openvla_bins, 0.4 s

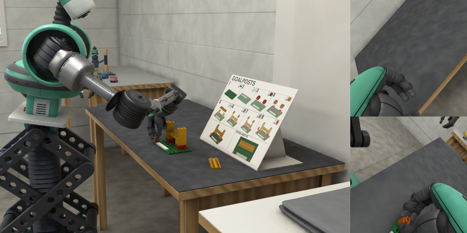R -78 80 1714, -3 96 27, -61 -23 76, 6, tips 15 36 123, 24 56 125, 5 57 125, -10 43 56, -22 42 51. L -461 -108 2203, -1 97 23, -99 2 -11, 22, tips 15 -28 124, 23 -65 125, 6 -66 125, -10 -40 66, -22 -39 60. Base. Camera 499, 0 -97 -23

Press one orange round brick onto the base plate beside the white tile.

127 130 128 126 128 128 0 129 130 127 128 127 128 128 127 128 128 128 128 128 128 128 128 128 128 128 128 128 58 128 128 128 128 128 128 128 128 128 128 128 128 128 128 128 128 128 128
